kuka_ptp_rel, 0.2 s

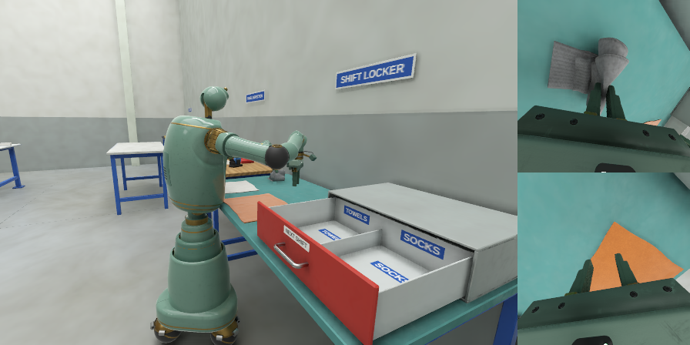R joints 78 68 -64 117 128 -123 -44, 430 -334 962, 0 0 -100, -73 -69 0, 40. L joints 65 29 -35 60 104 -106 56, 640 248 888, 15 -46 -87, 12 -87 48, 11. Torso joints 288. Base. Camera -241 -1339 1265, 41 89 -21, 91 -42 1

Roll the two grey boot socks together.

R: PTP_REL {A1 -0.06, A2 0.05, A3 0.03, A4 -0.03, A5 -0.03, A6 0.06, A7 -0.11}
L: PTP_REL {A1 -1.69, A2 0.56, A3 4.24, A4 -6.63, A5 4.95, A6 1.31, A7 -7.49}
L: GRIP(6.2)
